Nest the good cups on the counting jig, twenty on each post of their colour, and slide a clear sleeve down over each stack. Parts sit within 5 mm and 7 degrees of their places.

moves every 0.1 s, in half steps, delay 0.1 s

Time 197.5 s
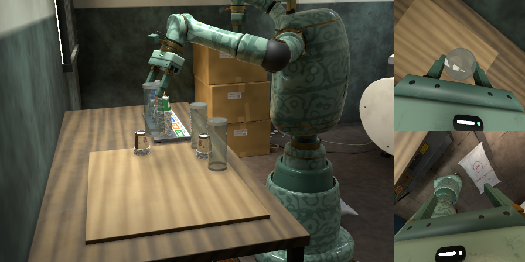C518 R548549754500600501526499597110e599511804 L466564553458586471443500582061e552538543

L489472612501520498500e450494521
L489470612501520498500e445492525
L489470612502518501500
L489470612502518501500
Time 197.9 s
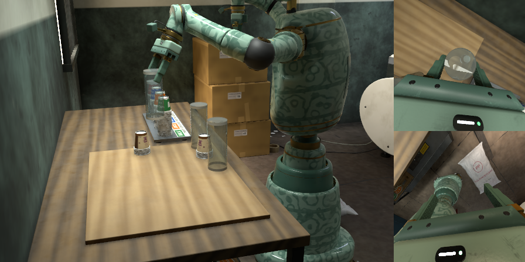C518 R548549754500600501526499597110e599511804 L464558577455586477455500589061e541537548

L491470613501520498500
L492470611500520500500
L492470611500518500500
L492470611500518500500
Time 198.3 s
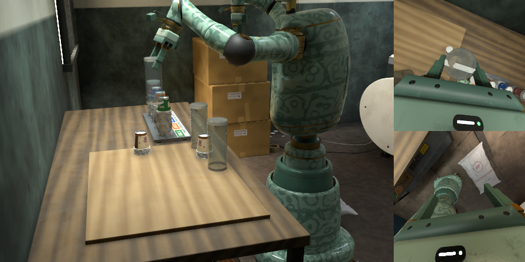C518 R548549754500600501526499597110e599511804 L462552601452586484468500595061e528534558

L490470610500520500500
L490470608502520501500
L492470609502518501500
L494470610500518500500
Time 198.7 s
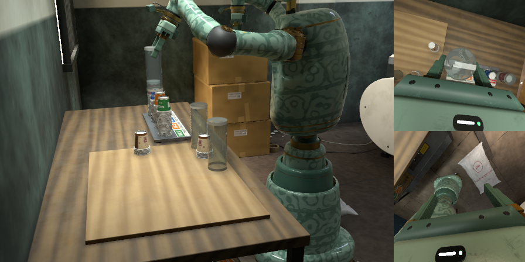C518 R548549754500600501526499597110e599511804 L459546625451586491481500598061e517529572

L493472612500520500500
L492478611502520501500
L492484611502520501500
L492492611502520501500e470498585
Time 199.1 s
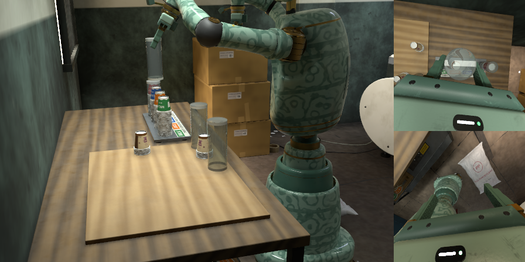C518 R548549754500600501526499597110e599511804 L457541649450587498496500600061e509524589

L494508601502518501500e474512580
L493524586499514502500e481524563
L496536557501510503500
L497546529502506501500
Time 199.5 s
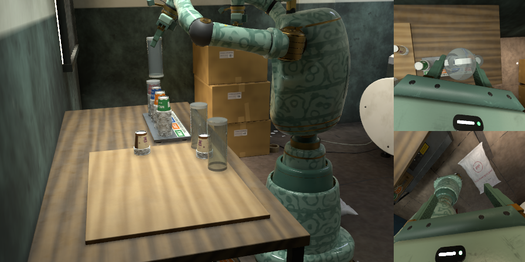C518 R548549754500600501526499597110e599511804 L456545667450587503506501600061e504528603

L498534510
L502518501
L503506499
hold
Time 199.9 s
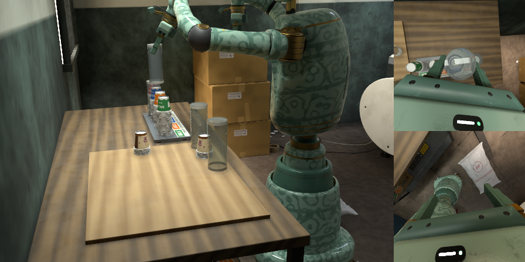C518 R548549754500600500526500597110e599511804 L456550668450587504507500600061e504531603

hold
hold
hold
L500508504496500500500
L497520512491500501500
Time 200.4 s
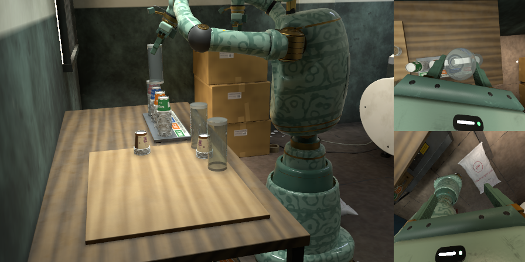C518 R548549754500600501526499597110e599511804 L456551669450587503507501600061e504531604

L498534516487500501500
L502544516487500501500
L504550512488500502500
L503548510493500501500
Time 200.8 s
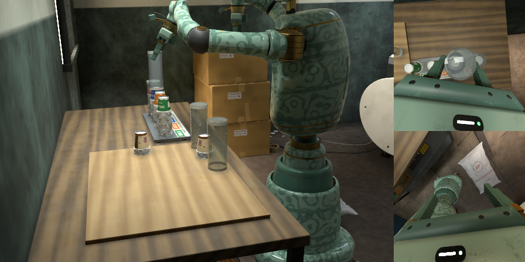C518 R548549754500600500526499597110e599511804 L456560672449586495507510599061e503534609

L502540505
L502528501
L500520494
L499516491
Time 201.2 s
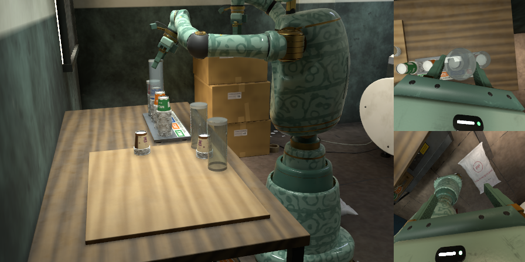C518 R548549754500600500526500597110e599511804 L456567672449586494507511599061e503538609

L499516491502500501500
L502516490506502500500
L501518487512500498500e503530476
L499522487513500499500
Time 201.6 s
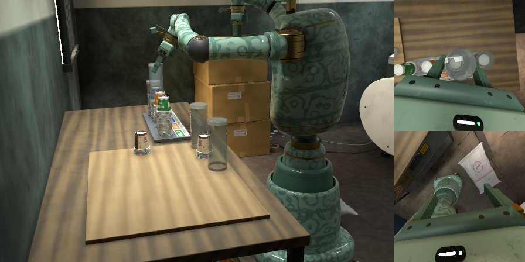C518 R548549754500600500526500597110e599511804 L456571670450586498508507599061e503542605

L498540488512500498500
L499550491509500499500
L500534494
hold
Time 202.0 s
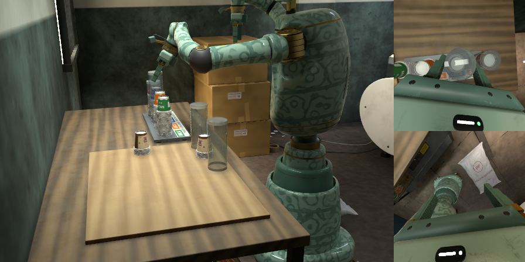C518 R548549754500600500526500597110e599511804 L455579668450587504508500600061e504549600

L503500499
hold
hold
hold
L500520500
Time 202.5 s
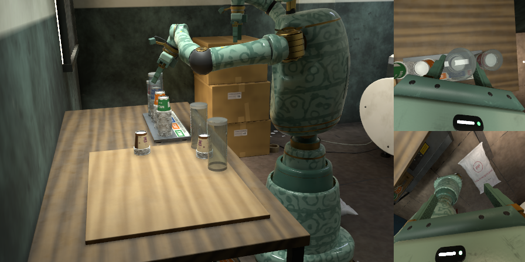C518 R548549754500600500526499597110e599511804 L455579668450587504508500600061e504550600

L500542500
L502554501
L503548499
L503530499
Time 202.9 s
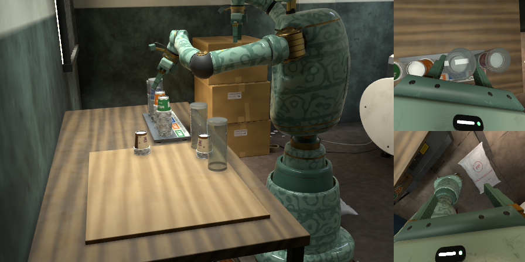C518 R548549754500600501526499597110e599511804 L455588669450586504508500600062e505555599

L500516500500500500496
L500508500500500500509
L501506498499500497497
hold
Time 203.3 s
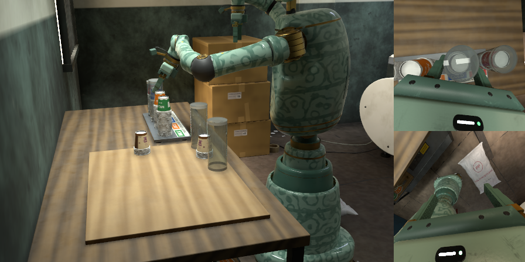C518 R548549754500600500526500597110e599511804 L455591668450586504508500600061e506556599

L500502500500500500509
hold
hold
L501528498
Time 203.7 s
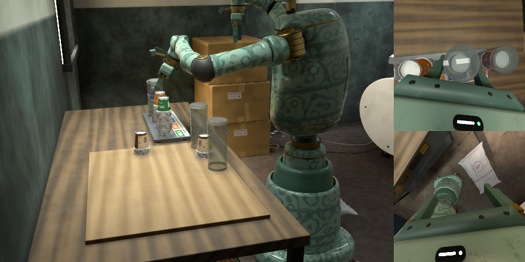C518 R548549754500600500526500597110e599511804 L455591669450586504508499600061e506556599

L501550498498500499500
L499536497498500499509
L501510498
hold
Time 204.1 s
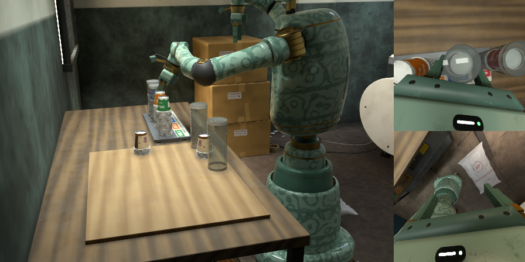C518 R548549754500600500526500597110e599511804 L455597668450587504508500600061e507560599

L501502498500500500500
L501504498
L501508498
L501514498500500500513
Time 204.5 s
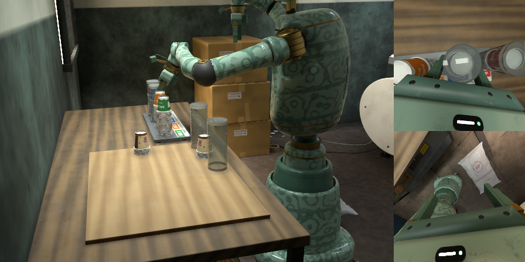C518 R548549754500600500526500597110e599511804 L455598669450586504508500600061e507560599

L501512498
hold
hold
L503494499
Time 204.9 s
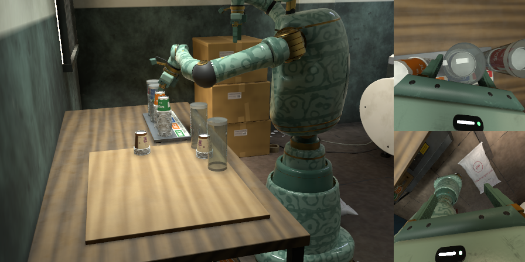C518 R548549754500600500526499597110e599511804 L455599668450587504508500600074e507561599

L501472498
L500450500
L502440501
L503436497
